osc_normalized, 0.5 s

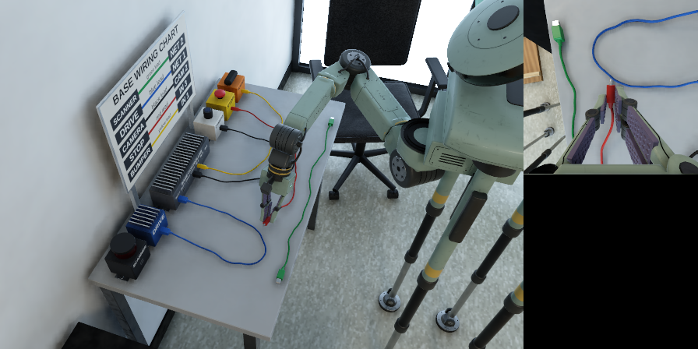R 583 168 51, 6 33 -94, 98 -17 0, 13. Base. Camera 350 918 1093, 22 -63 -74, -95 -32 0

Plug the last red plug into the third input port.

[0.275, -0.337, 0.040, 0.340, -0.115, -0.418, 1.00, 0.000, 0.000, 0.000]
